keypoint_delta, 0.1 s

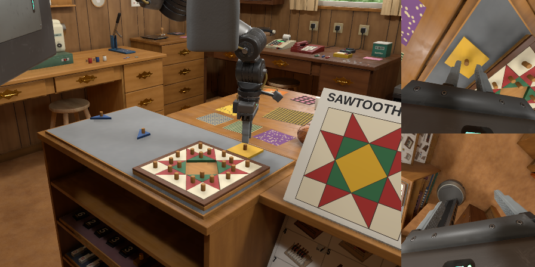R 3 16 223, 0 100 0, 3 0 -100, 110. L 144 451 1103, -1 100 0, -29 0 -96, 32. Base. Camera 1318, 0 37 93, 100 0 0

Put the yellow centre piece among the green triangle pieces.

R500500500 L501502502500501500500501500 B500500500
